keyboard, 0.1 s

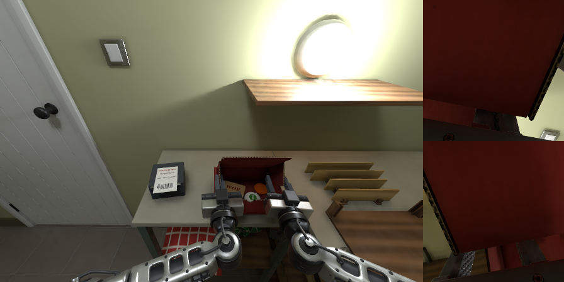R 213 393 348, 6 4 100, -100 -4 6, 44. L 25 393 354, -4 3 100, -100 4 -4, 2. Base. Camera 1296, 0 56 83, 100 0 0

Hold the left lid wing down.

R> d1 r1 s16 k1 l2 L> x2
